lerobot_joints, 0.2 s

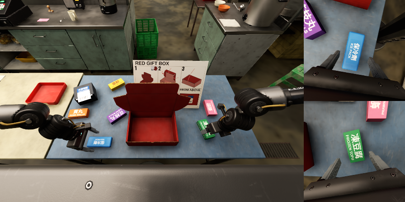R joints 86 53 -124 136 -59 -35 -30, 343 -317 72, 15 4 -99, 25 -97 0, 86. L joints 74 68 -116 131 -43 -18 -132, 294 305 50, 0 -34 -94, -100 1 0, 86. Torso joints 820. Base. Head 0 56. Camera 120 -1 684, 56 0 -83, 0 -100 0
{"right_j1.pos": 86.3, "right_j2.pos": 52.8, "right_j3.pos": -124.0, "right_j4.pos": 135.7, "right_j5.pos": -58.9, "right_j6.pos": -35.1, "right_j7.pos": -29.7, "right_grip.pos": 78, "left_j1.pos": 73.7, "left_j2.pos": 68.0, "left_j3.pos": -116.4, "left_j4.pos": 130.6, "left_j5.pos": -42.8, "left_j6.pos": -18.2, "left_j7.pos": -131.8, "left_grip.pos": 78, "t1.pos": 819.7, "forward.pos": 0.0, "left.pos": 0.0, "turn_left.pos": 0.0, "pan.pos": 0.0, "tilt.pos": 56.1}

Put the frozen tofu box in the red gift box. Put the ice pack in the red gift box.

{"right_j1.pos": 83.8, "right_j2.pos": 53.1, "right_j3.pos": -124.3, "right_j4.pos": 133.8, "right_j5.pos": -55.8, "right_j6.pos": -37.6, "right_j7.pos": -32.8, "right_grip.pos": 78, "left_j1.pos": 73.7, "left_j2.pos": 68.1, "left_j3.pos": -116.4, "left_j4.pos": 130.6, "left_j5.pos": -42.7, "left_j6.pos": -18.1, "left_j7.pos": -131.9, "left_grip.pos": 78, "t1.pos": 820.3, "forward.pos": 0.1, "left.pos": 0.0, "turn_left.pos": 0.0, "pan.pos": 0.0, "tilt.pos": 56.1}
